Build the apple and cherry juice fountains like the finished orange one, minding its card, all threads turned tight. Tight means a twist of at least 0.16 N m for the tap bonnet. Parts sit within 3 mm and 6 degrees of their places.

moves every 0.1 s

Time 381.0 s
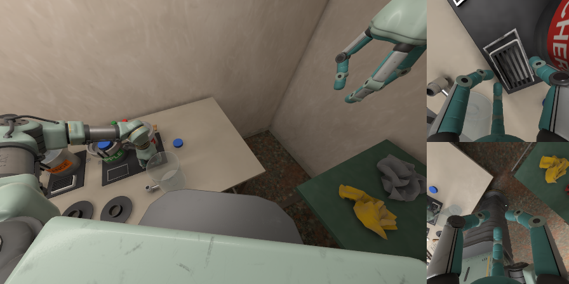C554 R572542315500600500550500413032t500476647i520512646m479512646e624510276 L421664338494600497458500591052t500568647i514491647m485491646e381567301

L504477477504500493500t500501500
L504478478503501494500t500502500
L503485484t500501500
Lt500499500
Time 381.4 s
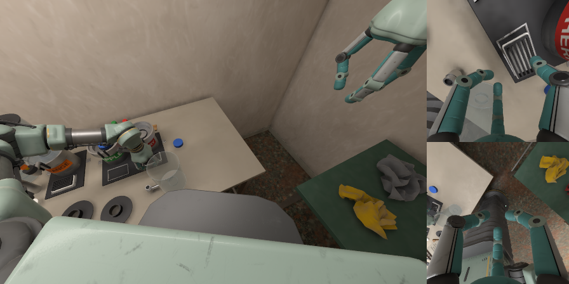C554 R572542315500600500550500413032t500476647i520512646m479512646e625510277 L423657332500600501459499591053t500569647i514491647m485491646e374564294

hold
hold
hold
hold
L500498498
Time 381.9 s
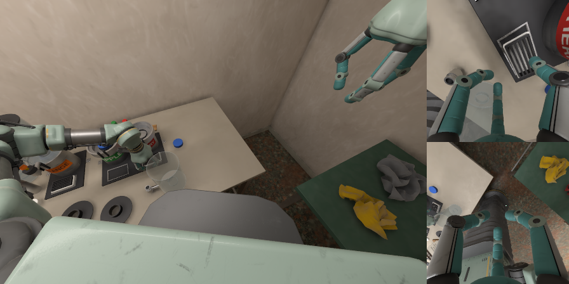C554 R572542316500600500550500413032t500476647i520512646m479512646e624510277 L423657332500600500459500591052t500568647i514491647m485491646e374564293

hold
hold
hold
Lt500503500i497503500m503502500
hold
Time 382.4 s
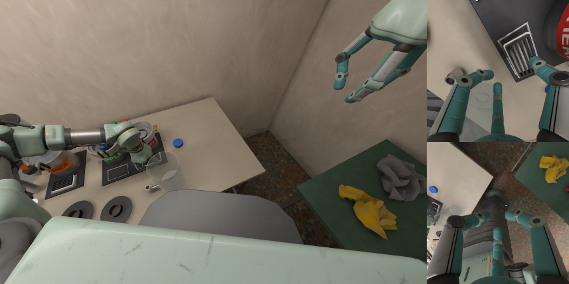C554 R572542316500600500550500413032t500476647i520512646m479512646e625510277 L423657332500600500459500591052t500568647i514492647m485491646e374564294

Lt500503500i496503499
Lt500503500m503502500
hold
hold
hold
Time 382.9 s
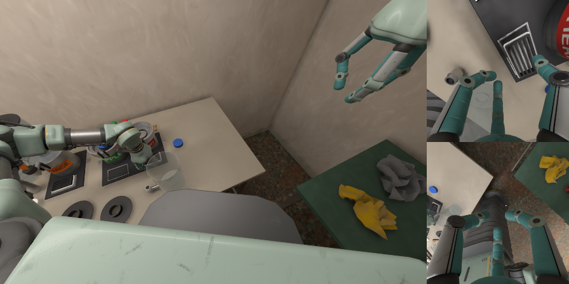C554 R572542315500600500550500413032t500476647i520512646m479512646e625510277 L423657332500600500459500591049t500573647i510494646m489494646e374564294

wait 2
L499506504
L497513509
L494518517500499500500
L493518521
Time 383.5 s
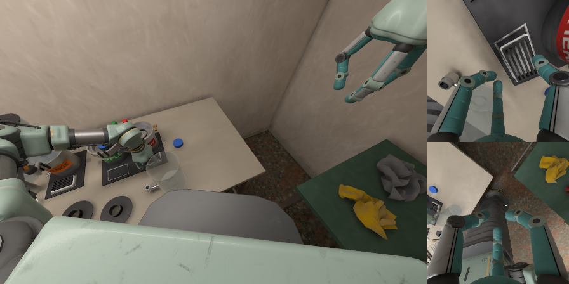C554 R572542316500600500550500413032t500476647i520512646m479512646e625510277 L422661334500600500459500591049t500573647i510494646m490494646e375566295

L494519516
L498520508e511511510
L499515501e508508507
L500508499500500500500
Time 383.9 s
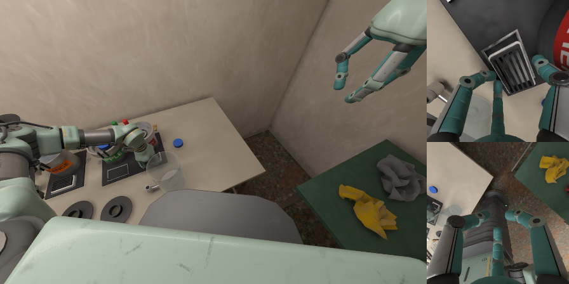C554 R572542315500600500550500413032t500476647i520512646m479512646e625510277 L420668339500600500458500591049t500573647i510494646m490494646e378569298

hold
hold
Li500499501m500500501
L500499499
Lt500489502i499498501m501499501
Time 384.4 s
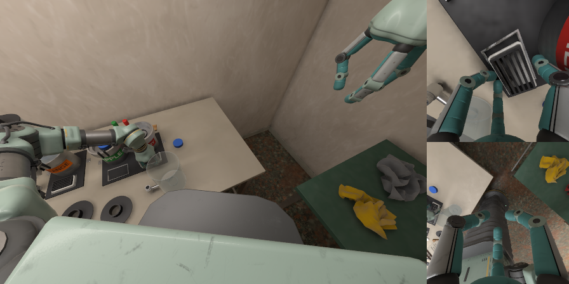C554 R572542316500600500550500413032t500476647i520512646m479512646e624510277 L420668339500600500458500591048t500573647i510495647m490494647e378569298

hold
Lt500491501
Lt500492500i501500500m499499500
Lt500491500
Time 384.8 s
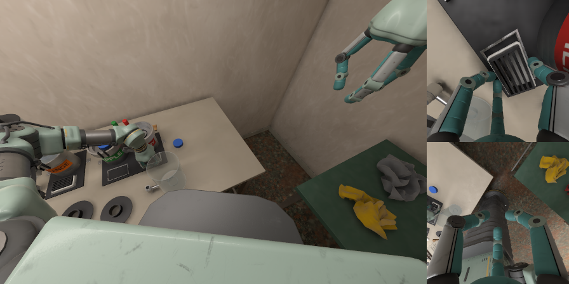C554 R572542316500600500550500413032t500476647i520512646m479512646e625510277 L420668339500600500458500591042t500564648i509493647m491494647e378569298

Lt500489501i501501500m498500500
Lt500487500i501502499m497501500
Lt500487500i501504498m497502500
Lt500487500i501506498m497504500
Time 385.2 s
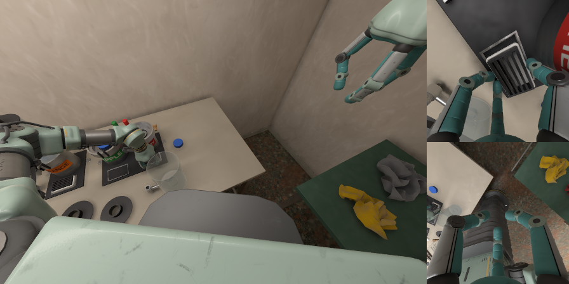C554 R572542315500600500550500413032t500476647i520512646m479512646e625510277 L420668339500600500458500591042t500561647i510491647m489493646e378569298

Lt500486500i500507498
Li498508498m499506500
Li499507499m501506500
hold
hold
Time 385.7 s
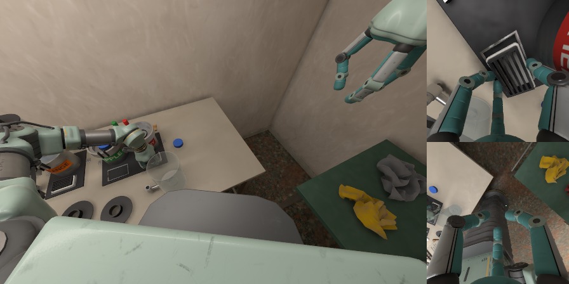C554 R572542315500600500550500413032t500476647i520512646m479512646e625510277 L420668339500600500458500591041t500561647i511494647m490494647e378569298

L497500495i499501500m500504499
L494500493
L494500493
Li499503499m502505499
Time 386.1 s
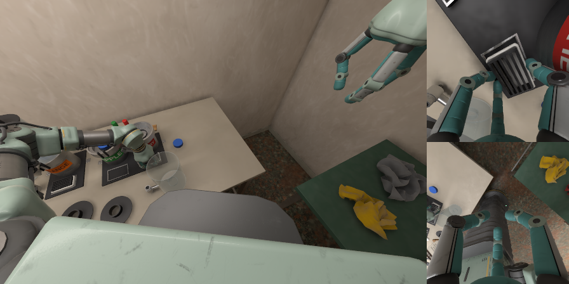C554 R572542315500600500550500413032t500476647i520512646m479512646e624510276 L418668339500600500458500591042t500561647i510493647m489493647e377569297

Li500504498
Li501505498m502504499
L499501495
hold
Lt500509499i503498500m497498500
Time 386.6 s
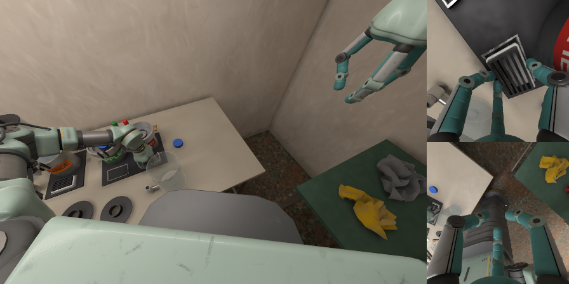C554 R572542315500600500550500413032t500476647i520512646m479512646e625510276 L418668339500600501458500591042t500561647i510493646m489493647e377569296

Lt500510498
Lt500510498
Lt500507499i502498501m496496502
Lt500502500i501499500m496495502
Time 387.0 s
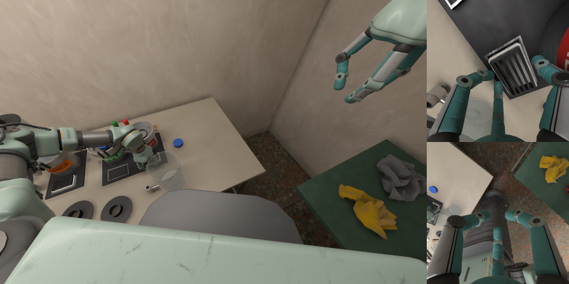C554 R572542315500600500550500413032t500476647i520512646m479512646e625510277 L418668338500600500458500591052t500572645i513491646m487494647e377569297

Lt500500501m498494502
Lt500498501m499496501
Lt500497501i501500500m500501499
Lt500496501
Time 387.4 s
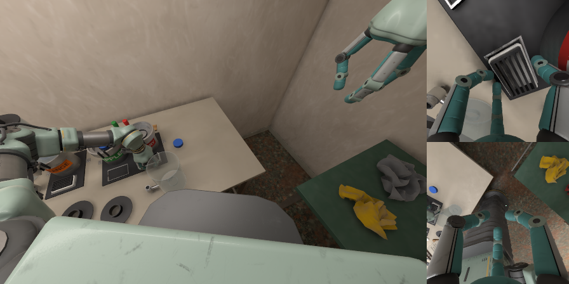C554 R572542316500600500550500413032t500476647i520512646m479512646e625510277 L418669338500600500458500591055t500571646i514491646m486489648e377569297

Lm500502499
Lt500498500
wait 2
L500491499
L501484498
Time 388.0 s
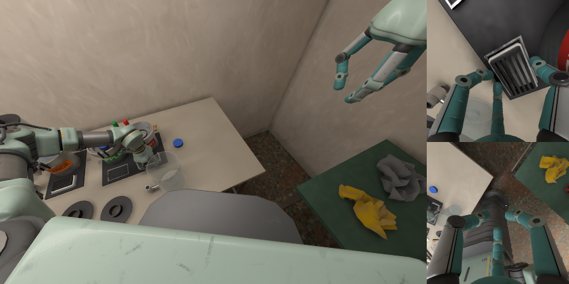C554 R572542315500600500550500413032t500476647i520512646m479512646e625510277 L418669338500600500458500591052t500568647i514491646m486491647e377569297

L505478492
L509477486
L512477482
L512478483
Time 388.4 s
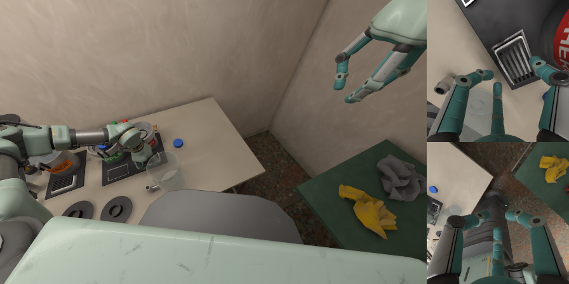C554 R572542315500600500550500413032t500476647i520512646m479512646e625510277 L420661334500600500458500591052t500568647i514491646m486491647e375565295

L508484488
L505491493
hold
hold
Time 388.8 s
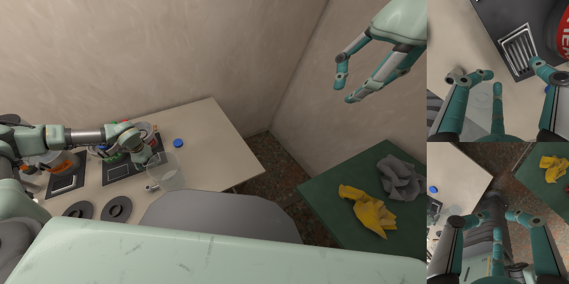C554 R572542316500600500550500413032t500476647i520512646m479512646e625510277 L423657332500600500458500591052t500568647i514491646m486491647e374564294

hold
hold
hold
L500483499500502500500t500479500i526486501m474486500
L499467501500504500500t500481500i528485501m472484500
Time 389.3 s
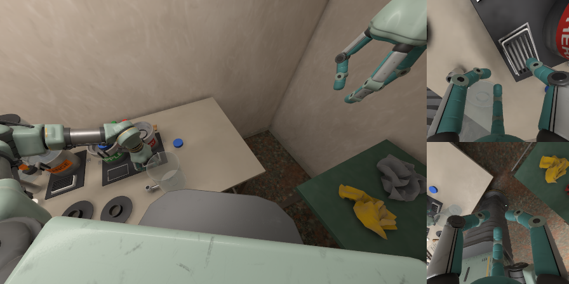C554 R572542315500600500550500413032t500476647i520512646m479512646e625510277 L423655331500600500459500591062t500556647i526485648m474485648e374564294

L497448504500506500500i523487499m477487499
L494439507500508501500e493470495
L490434512500510500500e494469495
L485435519500511500500e495469496
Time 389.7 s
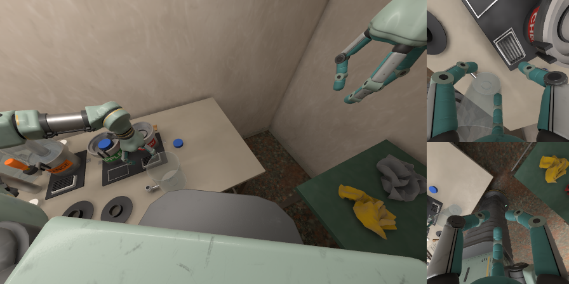C554 R572542315500600500550500413032t500476647i520512646m479512646e625510277 L420635335500600500468500595082t500549647i542476646m458476647e371554291

L478442527500512500500
L471449534500513500500
L465461542500514500500
L461471547500515500500
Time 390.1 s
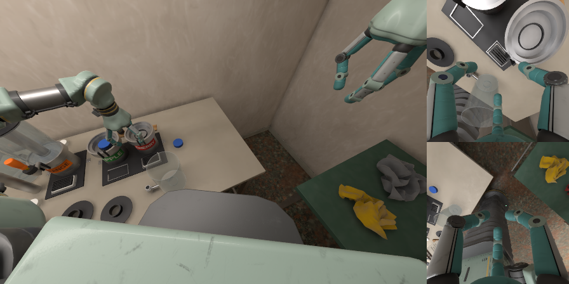C554 R572542316500600500550500413032t500476647i520512646m479512646e625510277 L412620345500600500481500598082t500549647i542475646m458475647e370546290

L459482551500516501500
L460489553500517501500
L469492557500517501500
L482493559500517500500
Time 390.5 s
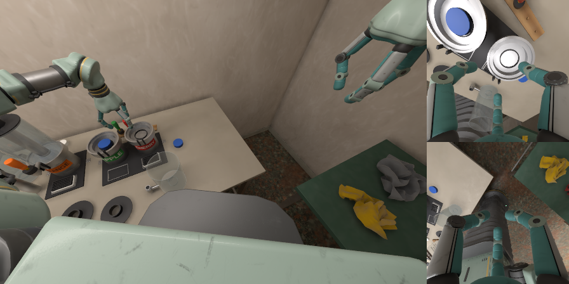C554 R572542316500600500550500413032t500476647i520512646m479512646e625510277 L398615363500600499499501600082t500549647i542475646m458475647e376544298

L509493552501517500500
L535493541501517501500
L557494524501517501500
L567496511501517501500
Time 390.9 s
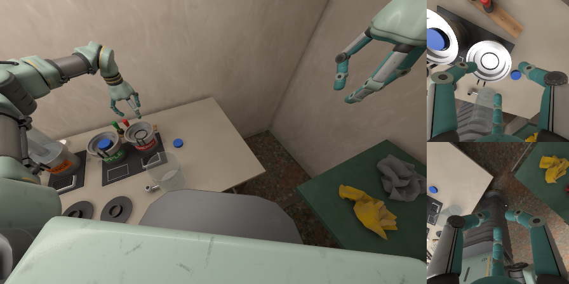C554 R572542315500600500550500413032t500476647i520512646m479512646e625510276 L408613379500600499522501598082t500549647i542475646m458475647e389543311

L570501502501516500500
L569508499501516500500
L564521498500515500500
L558533498500514500500
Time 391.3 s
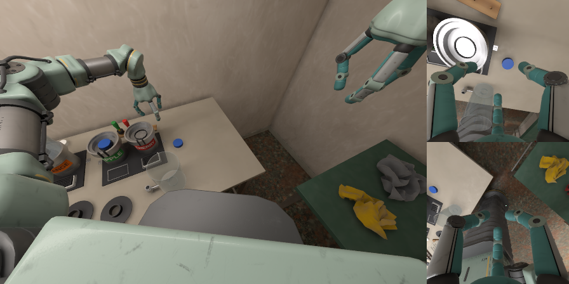C554 R572542315500600500550500413032t500476647i520512646m479512646e625510277 L431618380499600500540501592082t500549647i542475646m458475647e397544318

L548546498500513500500
L538554498500512499500
L526560498500511499500
L517562497501510499500
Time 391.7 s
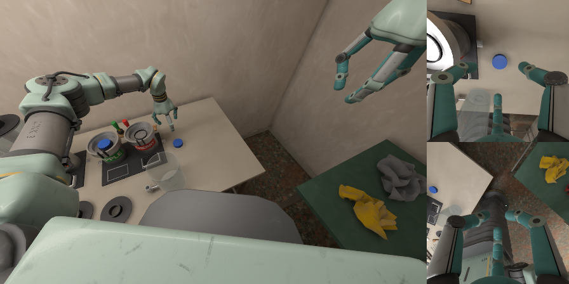C554 R572542315500600500550500413032t500476647i520512646m479512646e624510276 L444636380499600499552501585082t500549647i542475646m458475647e406554323

L508556497501508500500
L504546498501506500500
L501528499
hold
